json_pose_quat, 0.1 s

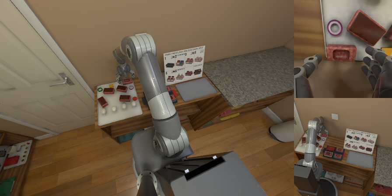R 727 84 74, 11 0 -99, 6 100 0, 112, tips 0 -69 175, 30 67 178, 0 67 178, -30 66 178. Base. Camera 6 132 789, 51 -19 -84, -34 -94 0
{"arm": {"position": [0.727, 0.084, 0.074], "rotation": [0.053, 0.032, 0.998, 0.000], "gripper": 0.112, "thumb": [0.000, -0.069, 0.175], "index": [0.030, 0.067, 0.178], "middle": [0.000, 0.067, 0.178], "ring": [-0.030, 0.066, 0.178]}, "base": [0.000, 0.000, 0.000]}

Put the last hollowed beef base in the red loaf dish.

{"arm": {"position": [0.727, 0.078, 0.073], "rotation": [0.053, 0.032, 0.998, -0.001], "gripper": 0.113, "ring": [-0.030, 0.067, 0.178]}, "base": [0.000, 0.000, 0.001]}
